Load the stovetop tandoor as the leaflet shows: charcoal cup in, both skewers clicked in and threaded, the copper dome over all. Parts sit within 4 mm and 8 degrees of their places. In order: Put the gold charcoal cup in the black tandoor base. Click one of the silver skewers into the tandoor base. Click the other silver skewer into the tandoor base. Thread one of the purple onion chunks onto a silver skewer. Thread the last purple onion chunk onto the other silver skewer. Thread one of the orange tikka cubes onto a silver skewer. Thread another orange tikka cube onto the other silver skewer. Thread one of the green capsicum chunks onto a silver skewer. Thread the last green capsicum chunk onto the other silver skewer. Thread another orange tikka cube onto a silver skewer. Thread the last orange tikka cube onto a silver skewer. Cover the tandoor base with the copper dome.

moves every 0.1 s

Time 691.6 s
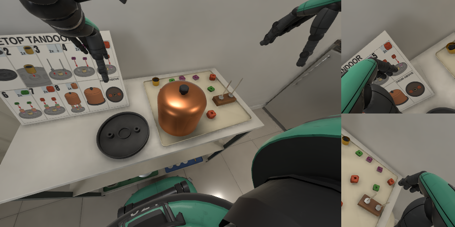C555 R581535332500600500465500594096t515488623i521606624m504606625r487607622l472604602e625543260 L455551327501600500534500406096t515512623i521394624m504394625r487393622l472396602e396524256

hold
B496498502
B487492506
B476486511
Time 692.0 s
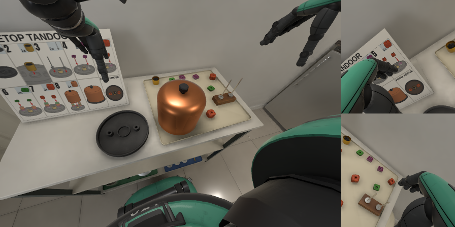C555 R581535332501600499465501594096t515488623i521606624m504606625r487607622l472604602e625543259 L456551327501600499534499406096t515512623i521394624m504394625r487393622l472396602e396524256

B469482515
L504497496 B469482515
B476486511
B488493506
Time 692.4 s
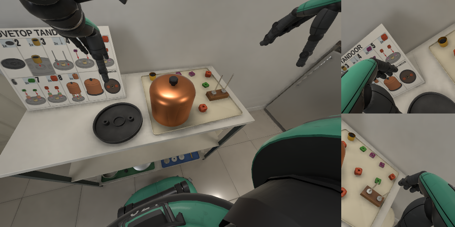C554 R581535333500600500465500594096t515488623i521606624m504606625r487607622l472604602e623544261 L455550327500600500534500406096t515512623i521394624m504394625r487393622l472396602e394525258

hold
R495500504
hold
hold
